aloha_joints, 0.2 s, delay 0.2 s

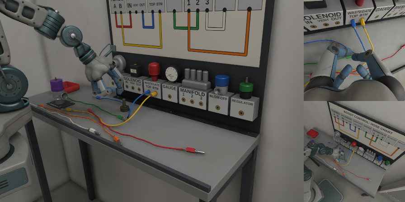R joints -46 45 -11 141 15 20 130, 531 41 115, 49 -23 -84, -69 -69 -21, 26, tips 0 -24 158, 2 0 152, 0 20 124, -21 0 124. Torso joints 561. Base. Camera 60 -771 431, 57 74 -36, 78 -63 -5
[-0.800, 0.791, -0.195, 2.453, 0.256, 0.344, 2.267, 0.16, 0.000, -0.024, 0.158, 0.002, 0.000, 0.152, 0.000, 0.020, 0.124, -0.021, 0.000, 0.124, 0.561, 0.000, 0.000, 0.000]

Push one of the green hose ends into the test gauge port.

[-1.043, 0.910, -0.011, 2.366, 0.408, 0.336, 2.627, 0.16, 0.000, -0.025, 0.158, 0.002, 0.000, 0.151, 0.000, 0.021, 0.125, -0.020, 0.000, 0.124, 0.561, 0.000, 0.000, 0.000]
